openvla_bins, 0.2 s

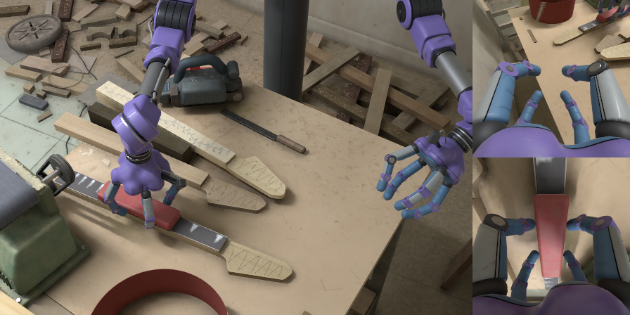R -227 118 1426, -4 69 73, -95 19 -23, 90, tips 0 -56 178, 53 0 178, 1 54 178, -54 -1 178. L 368 95 1325, -72 68 11, -69 -70 -16, 66, tips 0 43 179, 42 0 179, 0 -43 179, -43 0 179. Camera 1185, -2 -67 -74

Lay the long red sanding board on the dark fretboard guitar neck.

128 128 128 128 128 128 129 128 123 129 135 128 129 127 134 129 122 129 129 128 128 128 128 128 128 87 128 128 128 128 128 128 128 128 128 128 128 128
